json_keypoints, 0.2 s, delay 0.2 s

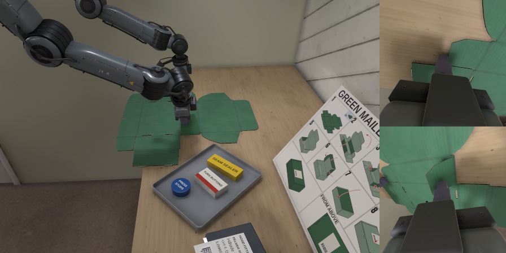R 537 -99 876, 5 37 -93, -1 -93 -38, 0. L 535 211 833, 4 0 -100, -1 -100 0, 0. Base. Camera 540 -924 1455, 1 80 -59, 100 -4 -3
{"right": {"points": [531.5, -143.7, 986.9, 537.1, -89.5, 879.6, 536.9, -108.0, 872.1]}, "left": {"points": [530.1, 210.7, 952.4, 534.8, 200.9, 832.5, 535.1, 220.9, 832.6]}, "base": [0.0, 0.0, 0.000]}

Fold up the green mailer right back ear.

{"right": {"points": [532.3, -83.1, 956.6, 538.2, -54.7, 839.7, 538.0, -74.5, 836.6]}, "left": {"points": [532.1, 210.8, 950.4, 538.9, 200.5, 830.6, 539.2, 220.9, 830.6]}, "base": [0.0, -0.1, 0.000]}
